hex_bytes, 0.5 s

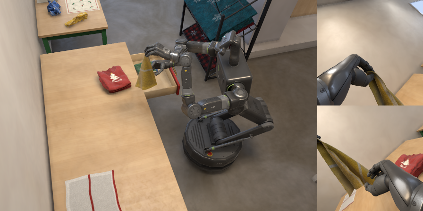R 47 1327 1316, -37 10 -92, -92 -14 36, 20, tips 15 31 123, 21 65 125, 4 66 125, -13 67 122, -28 69 109. L 4 1091 1244, -80 56 21, 54 83 -15, 0, tips 15 -43 123, 22 -55 126, 4 -56 125, -13 -50 122, -27 -51 110. Base. Camera 2383, 5 78 62, 100 -6 0

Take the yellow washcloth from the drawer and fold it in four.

81680A88382F8067FDBEC80078D81A8008408118008208058008008008008008007FA7F88067EE835829FFF800800800800800800800800800800800800800800800800800800
